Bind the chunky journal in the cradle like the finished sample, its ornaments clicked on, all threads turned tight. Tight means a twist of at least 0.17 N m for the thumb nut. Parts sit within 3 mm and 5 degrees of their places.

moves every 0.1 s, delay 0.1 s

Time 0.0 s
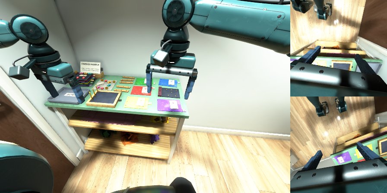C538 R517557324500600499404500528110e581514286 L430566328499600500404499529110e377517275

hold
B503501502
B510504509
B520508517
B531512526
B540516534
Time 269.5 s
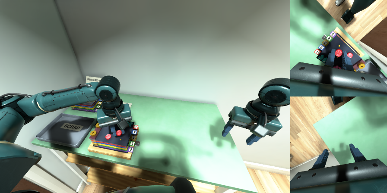C538 R585598309500600500410500543068e628536248 L472601317500600500405500468022e399562310

L502513494
L502515494
L501513496
L501509498
L500506499
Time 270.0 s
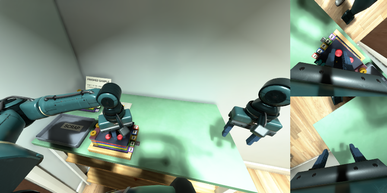C538 R585598309500600500410500543068e628536248 L473606315500600500405500468022e399564309

L500506500
L500509500
hold
hold
hold
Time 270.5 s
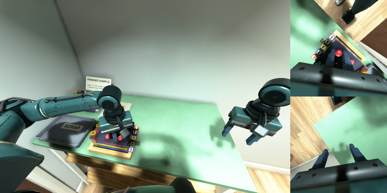C538 R585598309500600500410500543068e627536248 L473608315500600500405500468023e399565309

hold
L499501501
L499499501
hold
hold
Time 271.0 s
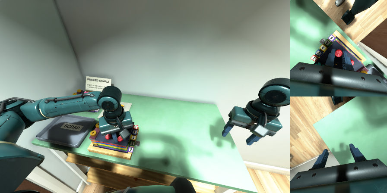C538 R585598309500600500410500543068e627536248 L473608315500600500405500468022e399565309

L500499501500500501510
L500499501500500501507
hold
hold
L499498500
L500489500
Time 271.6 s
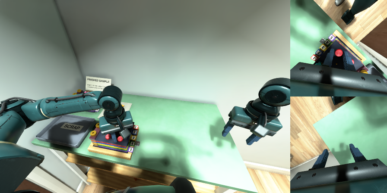C538 R585598309500600500410500543068e628536248 L473608315500600500405500468029e400565309

L500481503500501500504
L498483516500506499500
L494490531500511499500
L492496543500515500500
L491499549500517500500
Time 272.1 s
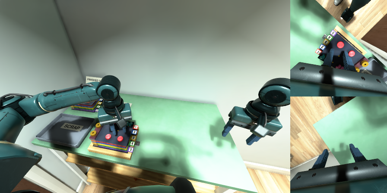C538 R585598309500600500410500543068e627536248 L472602321500600500403500476034e399562310

L491500551500519500500
L490501552501519500500
L490501551501519500500
L491501551500519500500
L491504552500520500500
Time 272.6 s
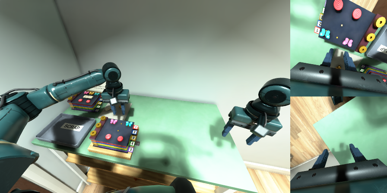C538 R585598309500600500410500543068e628536248 L467601351500600500401500513033e405560314

L491508551501520499500e517494512
L491514550501520499500
L492519547501520500500
L493524541501519500500
L494525534501516500500
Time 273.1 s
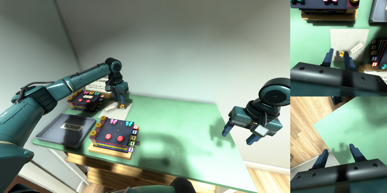C538 R585598309500600500410500543068e628536248 L463606375500600499410501544033e413559319

L496521524501512500500
L498515515501508501500
L499508508
L500503503501501500500
hold
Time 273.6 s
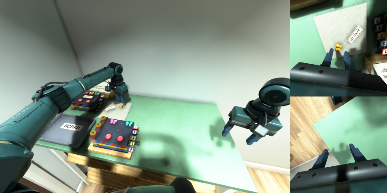C538 R585598309500600500410500543068e627536248 L461615387500600500420500560033e422561323

hold
L500508499
L500517499
L499521499
L499520500
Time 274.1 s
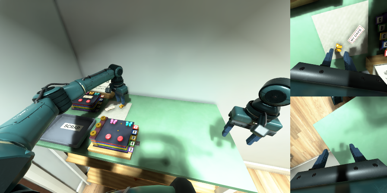C538 R585598309500600500410500543068e627536248 L461618387500600500420500560033e422562322

L500517500
L500513500500500500477
L500507500
hold
hold
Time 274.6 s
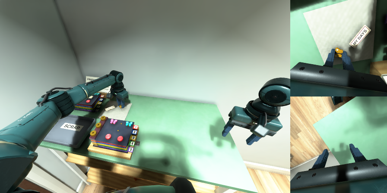C538 R585598309500600500410500543068e627536248 L460626387500600500420500560023e424566322

L501500500
L501492500
L501483500500498500500
L500473498500488500500
L501468493500475500500
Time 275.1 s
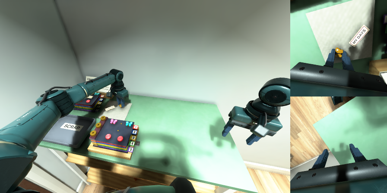C538 R585598309500600500410500543068e627536248 L461622387500600500419500558023e422563322

L502464483500463500500e482488497
L503465473499456500500
L504470464499453501500
L506478457499452501500
L506485454500452501500
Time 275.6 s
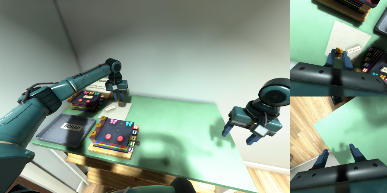C538 R585598309500600500410500543068e628536248 L462606376500600501400500498023e413560319

L506490452500451500500e478502487
L506495450499451500500e479501487
L506498451499452500500
L506499455499456500500
L505500461499462500500
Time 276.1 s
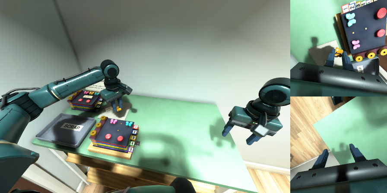C538 R585598309500600500410500543068e628536248 L465601350500600501438501421023e402561312

L504501470499471500500
L502501480499481500500
L501500490499490500500
hold
L501500500
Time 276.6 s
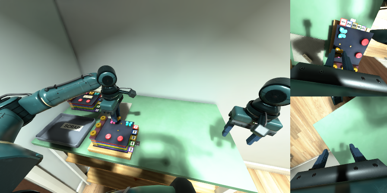C538 R585598309500600500410500543068e628536248 L466601337500600500480500402023e399563309

hold
hold
hold
L505506499
L510512498
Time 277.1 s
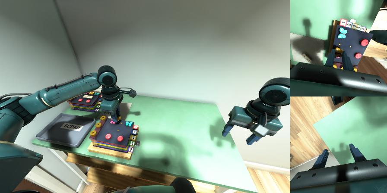C538 R585598309500600500410500543068e628536248 L467601336500600500480500402023e399563309

L510514498
L507513498501500500500
L504510499
L501506500
L500505500
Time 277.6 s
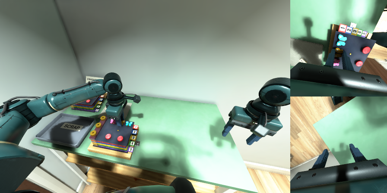C538 R585598309500600500410500543068e628536248 L471607336500600501480501402023e401566310

L499506500
L499507500
L499506500
L499506500499500501500
hold
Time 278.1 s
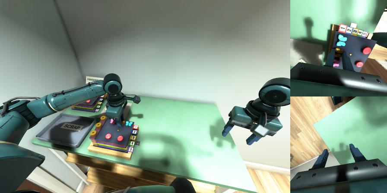C538 R585598310500600500410500543068e627536248 L471608336501600501480501402023e401566310

L499505500
L499502500
L499499500
L499498500
hold
hold
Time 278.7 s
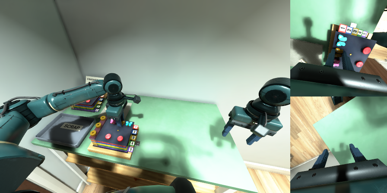C538 R585598309500600500410500543068e627536248 L471607336500600500480501402023e401566310

L500500500500500500500
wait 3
L500500500500500500510
L500500500500500500506
hold
hold
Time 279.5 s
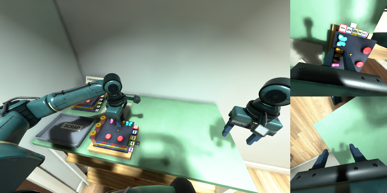C538 R585598309500600500410500543068e628536248 L471607336501600501480501402032e401566310

L500496500
L500486500499500501500
L497480505500506501503
L490483517500522500500
L482491529500537500500e493485500
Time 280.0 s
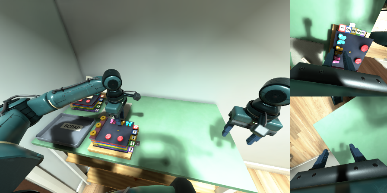C538 R585598309500600500410500543068e627536248 L470602336500600500477500403029e402565311

L478497536500546499500e491476500
L477499538500550499500e494478501
L476500538500551500500e499487502
L476502538500552500500
L476505538500553499500
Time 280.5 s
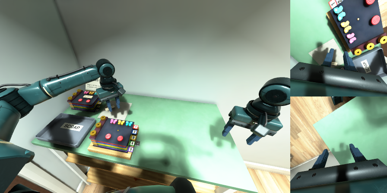C538 R585598309500600500410500543068e627536248 L459600355500600500413500450032e399556311

L477508537500554499500
L479514534501554500500
L481519532501554500500
L483524528501551500500
L485525524500547499500
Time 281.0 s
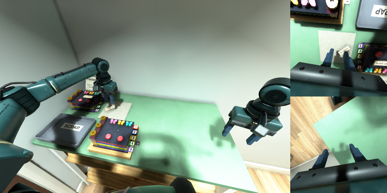C538 R585598309500600500410500543068e627536248 L448606374500600500410500543032e403556314

L489522517500536500500
L493516510501524500500
L498508504501512500500
hold
hold
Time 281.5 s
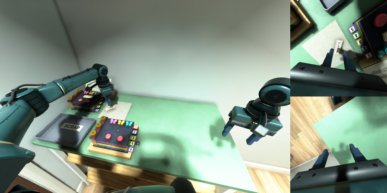C538 R585598309500600500410500543068e628536248 L443615382500600500447500585032e407559316

L500501500
L500509500500500500500
L500517499
L501521498
L501519499
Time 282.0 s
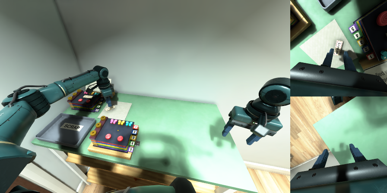C538 R585598309500600500410500543068e627536248 L443619382500600500447500585032e407561316

L500516499
L500514500500500500478
L500508500
hold
hold
